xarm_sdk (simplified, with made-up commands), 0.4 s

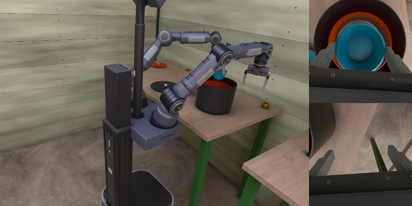R 561 -381 246, 0 0 -100, 34 -94 0, 105. L 540 -141 278, 31 -14 -94, -43 -90 -1, 95. Base. Camera -677 -932 681, 58 69 -44, 78 -62 6
right.set_servo_cartesian([561.5, -381.1, 245.7, -179.9, 0.1, 19.7])
right.set_gripper_position(811)
left.set_servo_cartesian([540.3, -141.4, 278.0, -179.6, -20.1, -25.4])
left.set_gripper_position(733)
base.move(0.0, 0.0, 0.0)

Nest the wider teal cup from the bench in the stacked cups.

right.set_servo_cartesian([561.5, -381.4, 245.6, -179.9, 0.1, 19.8])
left.set_servo_cartesian([539.6, -141.9, 246.7, -179.6, -20.0, -25.4])
left.set_gripper_position(713)
base.move(-0.1, 0.1, 0.0)
